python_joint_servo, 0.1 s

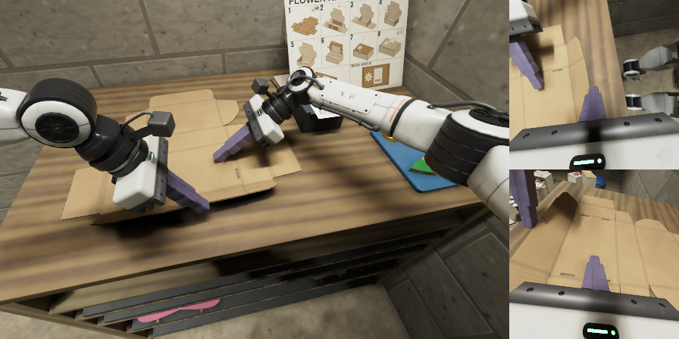R joints 76 15 -87 52 -50 64 -81, 550 62 839, -15 76 -63, 98 21 2, 0. L joints 101 51 -106 123 98 -55 -13, 386 88 874, 6 -43 -90, -99 -15 0, 0. Torso joints 299. Base. Head -3 50. Camera 142 -4 1264, 65 -3 -76, -5 -100 0
right.servo_j([1.328, 0.254, -1.525, 0.906, -0.866, 1.115, -1.414])
right.gripper.move(0.000)
left.servo_j([1.754, 0.897, -1.845, 2.147, 1.703, -0.960, -0.229])
left.gripper.move(0.000)
torso.move(0.299)
base.move(0.000, 0.000, 0.000)
head.move(-0.053, 0.873)

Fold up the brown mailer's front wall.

right.servo_j([1.315, 0.224, -1.550, 0.859, -0.890, 1.126, -1.418])
left.servo_j([1.812, 0.784, -1.839, 1.990, 1.770, -1.070, -0.284])
torso.move(0.297)
head.move(-0.051, 0.872)
